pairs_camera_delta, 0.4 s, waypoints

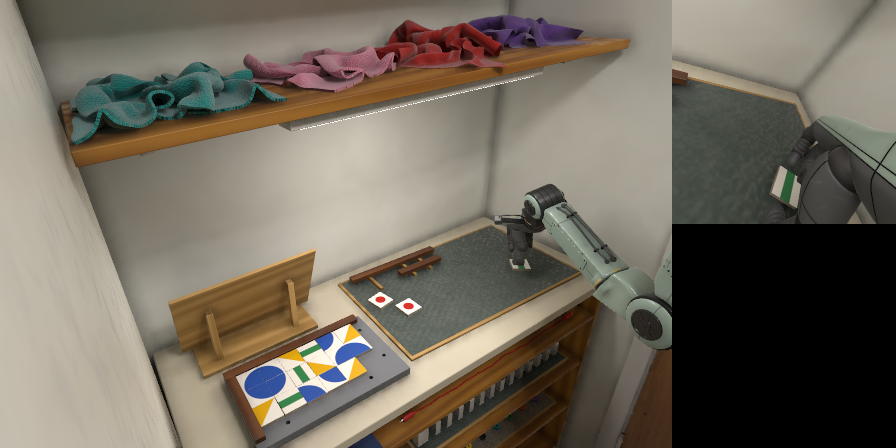R 511 94 1240, 6 89 46, 18 -46 87, 34, tips 21 19 135, 21 93 136, 8 52 89, -14 49 80. Camera 769, -6 -88 -48

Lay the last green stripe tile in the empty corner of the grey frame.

position x=+34 y=+5 z=+33 rotation rx=+1.2 ry=-2.7 rz=-1.4 thumb thumb_x=+0 thumb_y=+0 thumb_z=+0 index index_x=+0 index_y=+0 index_z=+1 middle middle_x=+0 middle_y=+0 middle_z=+0 ring ring_x=+0 ring_y=+0 ring_z=-1
